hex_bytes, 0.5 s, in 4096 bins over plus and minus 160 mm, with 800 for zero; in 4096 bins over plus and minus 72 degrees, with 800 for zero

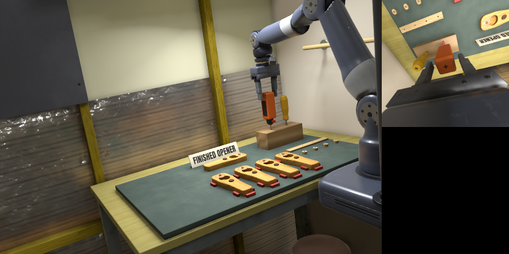R 280 207 1386, 0 100 0, -89 0 -46, 64. Base. Camera 437, -3 20 98, 99 15 0

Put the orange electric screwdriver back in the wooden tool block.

A1A8A559E8008008006B9800800800
